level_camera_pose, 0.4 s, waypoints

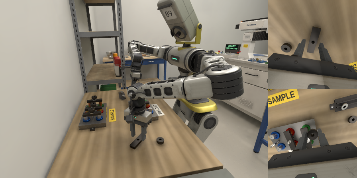R -19 320 913, -16 99 -3, -17 0 99, 33. L 3 403 522, 0 100 0, -83 0 55, 43. Base. Camera 440, -1 33 94, 100 4 0
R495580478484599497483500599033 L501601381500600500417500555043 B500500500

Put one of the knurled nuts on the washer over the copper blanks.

R504580472484599497483500599023
